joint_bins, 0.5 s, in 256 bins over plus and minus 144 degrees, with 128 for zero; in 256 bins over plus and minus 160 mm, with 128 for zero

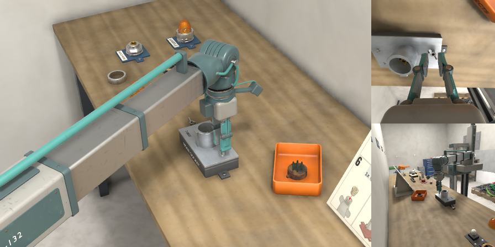R joints 59 89 175 175 0 -89 -152, 471 -690 81, 0 0 -100, -100 -7 0, 20. Torso joints 650. Base. Camera -614 -218 971, 77 -27 -57, -38 -92 -7

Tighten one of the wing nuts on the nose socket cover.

128 127 127 127 128 129 126 53 128 128 128 128
